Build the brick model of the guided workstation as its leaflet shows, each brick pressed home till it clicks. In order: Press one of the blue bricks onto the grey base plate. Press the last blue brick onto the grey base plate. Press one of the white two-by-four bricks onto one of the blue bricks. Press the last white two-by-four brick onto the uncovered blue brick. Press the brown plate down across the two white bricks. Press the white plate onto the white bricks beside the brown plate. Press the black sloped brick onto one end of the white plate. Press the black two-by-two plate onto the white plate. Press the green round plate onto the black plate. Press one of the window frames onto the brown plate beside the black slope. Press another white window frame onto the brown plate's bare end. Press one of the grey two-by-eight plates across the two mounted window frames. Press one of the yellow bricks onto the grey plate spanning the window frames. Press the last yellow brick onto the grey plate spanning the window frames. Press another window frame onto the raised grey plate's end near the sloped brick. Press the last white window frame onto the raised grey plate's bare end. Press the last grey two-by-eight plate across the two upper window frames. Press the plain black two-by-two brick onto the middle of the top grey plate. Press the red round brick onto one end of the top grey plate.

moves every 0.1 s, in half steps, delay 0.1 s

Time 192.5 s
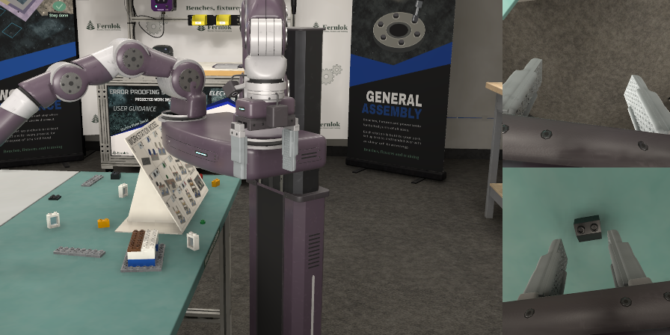C514 R341641598500600500521500598048e390543627 L507572518500600500584500555094e508470572

R500536503
R500526500
R501514501
R501504501
hold
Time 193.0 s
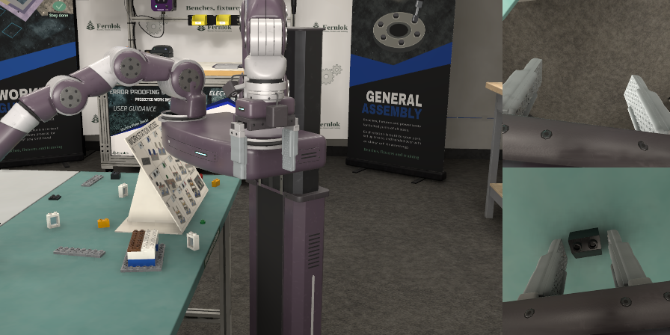C514 R341649599500600500522500598048e389551627 L507572518500600500584500555094e508470572

hold
hold
R500498500500500500460
R501498501500500500460
R501498501500500500460
R501498501500500500490
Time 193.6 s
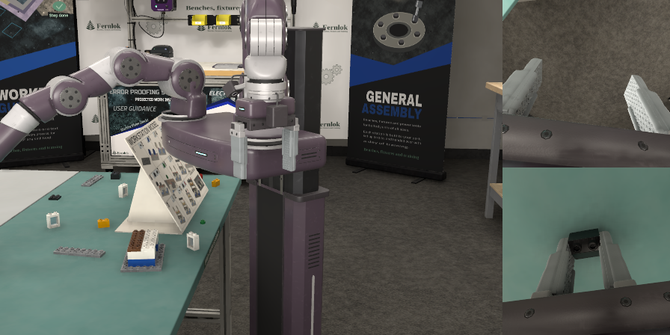C514 R341650599500600500522500598031e389551627 L507572518500600500584500555094e508470572

R506482503500500500490
R517458502500500500490
R547446502499498501500e517410494 Le499500501
R589452503500494500500
R616462503501490499500
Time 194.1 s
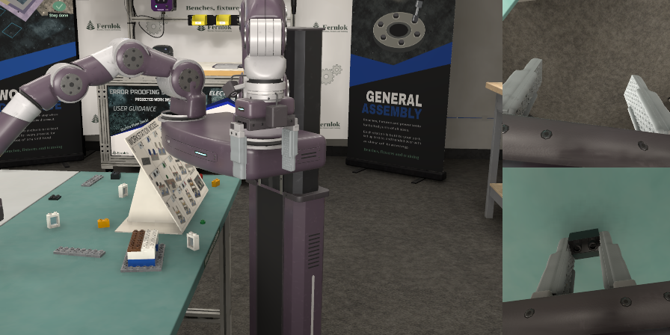C514 R345643599499600499521501598030e391540627 L507572518500600500584500555094e508470572

R628474502500490497500
R630482502500488497500
R632484503501488496500
R632484503501488496500
R629484504500486497500
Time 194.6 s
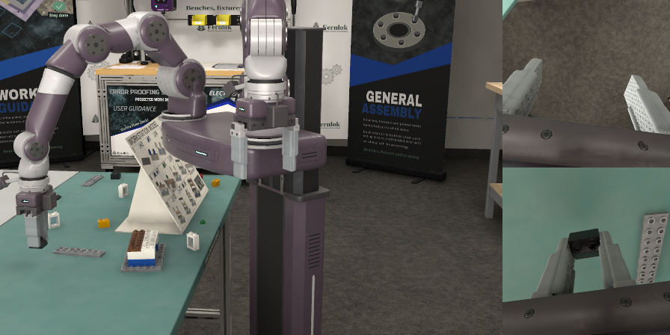C514 R378636599499600500512501599030e406519624 L507572518500600500584500555094e507470572

R631484505501486499500
R632482503501486499500
R633482502500488497500
R632484503500488497500
R626488504500490497500
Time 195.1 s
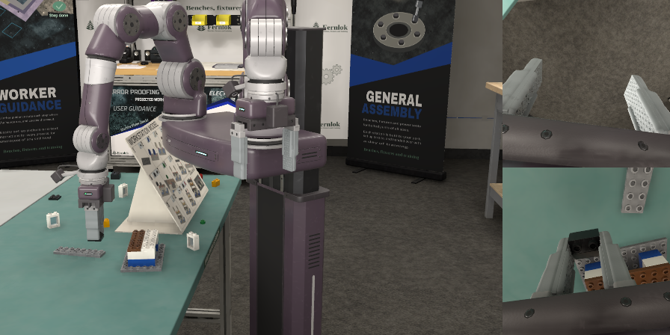C514 R412631600498600500500500600030e426508620 L507572518500600500584500555094e507470572

R613492503500492497500
R591502504500494497500
R558518504
R530522503500498497500
R511514502500498497500
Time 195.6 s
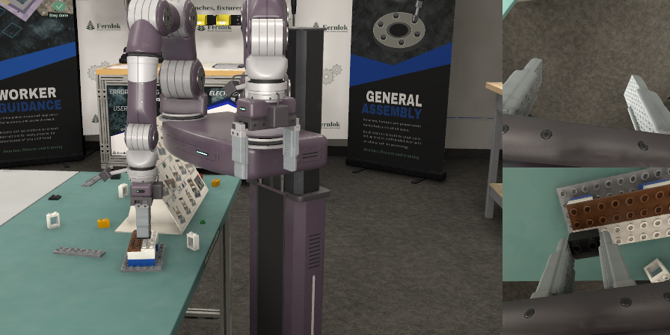C514 R438631600499600500493500600030e443506617 L507572518500600500584500555094e507470572

hold
hold
hold
R499504501
R497510500499500501500
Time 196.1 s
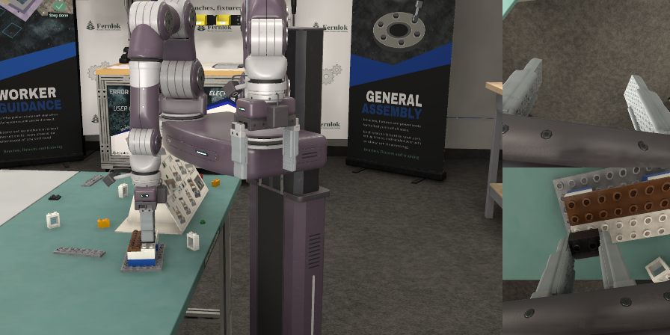C514 R440633600500600500492500600030e443507616 L507572518500600500584500555094e507470572

R499510501
R499508501
R499506501
R500504503
hold
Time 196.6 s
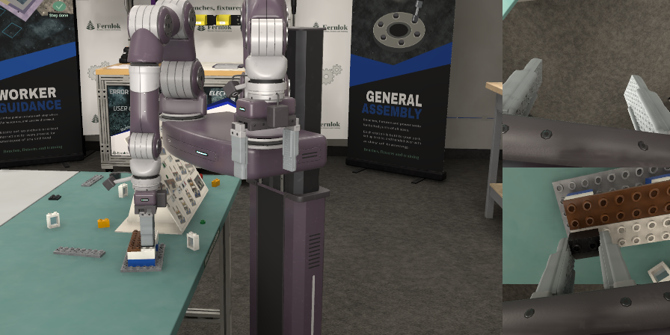C514 R439635600499600500492500600030e443510615 L507572518500600500584500555094e507470572

hold
R500498503
R500496503
hold
R500498500
R500502500501500501500
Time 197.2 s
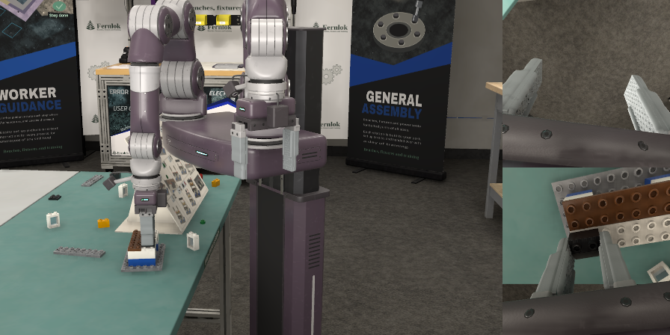C514 R440635600499600500492500600030e443510615 L507572518500600500584500555094e507470572

R499504501
R500508503
R500514503
R500516503
R500516503
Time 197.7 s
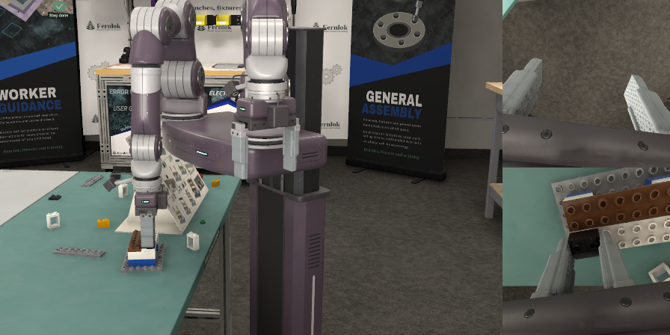C514 R440636600498600500492499600031e444511615 L507572518500600500584500555094e507470572

hold
hold
R500510503
R500504503
R500502503
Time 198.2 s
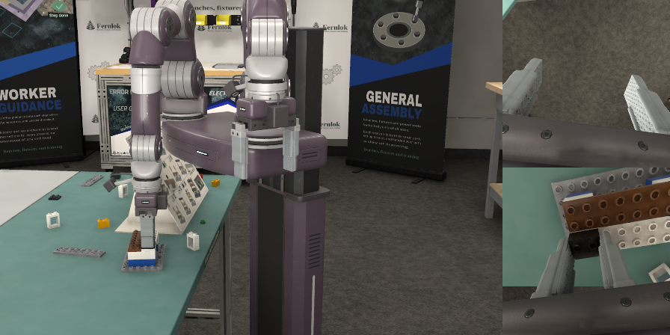C514 R440636600498600500492500600030e444511615 L507572518500600500584500555094e507470572

hold
hold
R500502503499500499514
hold
hold
hold
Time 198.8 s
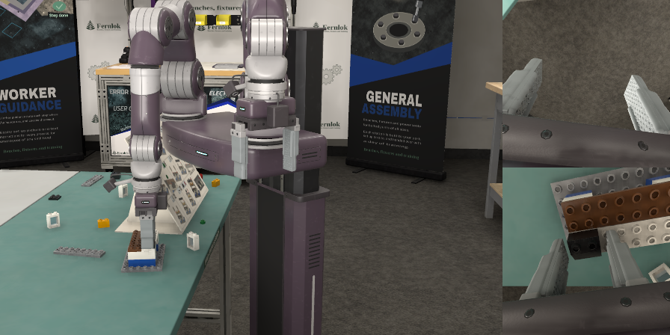C514 R440637600499600500492500600044e443511614 L507572518500600500584500555094e507470572

R496484504
R489458509501502499500
R465452527500508497500
R427472550499516499500
R401492570500524500500
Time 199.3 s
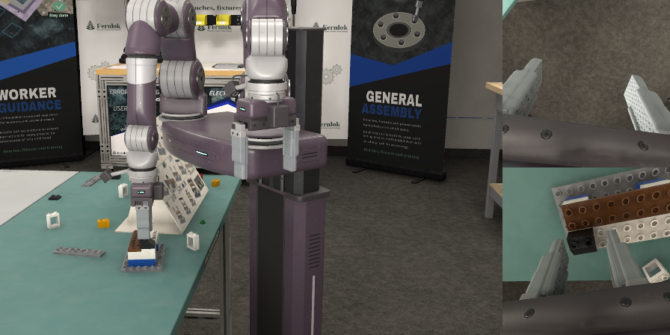C514 R436630602500600500495500600044e440505617 L507572518500600500584500555094e507470572

R394502582503530500500
R398504589501534501500e427506566 Le500498500
R404506597501536501500e434506578
R413504602501540501500e442508582 Le500500503
R419504607501542501500
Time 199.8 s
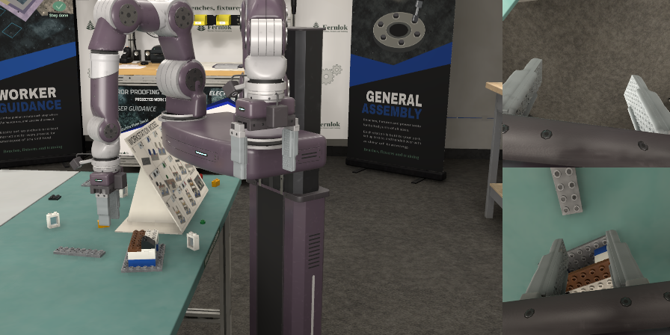C514 R410630623501600500523500597044e420504633 L507572518500600500584500555094e507471572

R425504616501542501500
R428504618501544501500
R432504617503546503500
R435504619503546503500
R435504619504546501500
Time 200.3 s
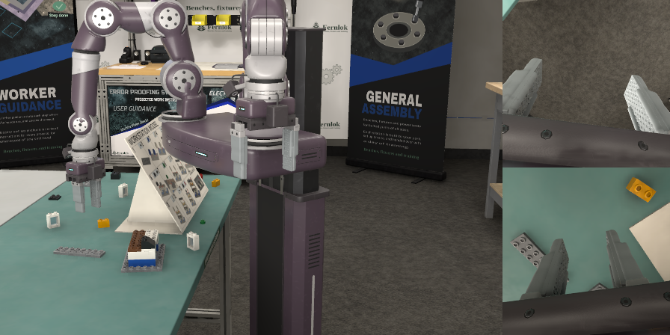C514 R390631652501600499559501581044e406506656 L507572518500600500584500555094e508470572

R434504618504546501500
R432504619504548501500
R435504616503546500500
R436504618503544500500
R435504616503544503500
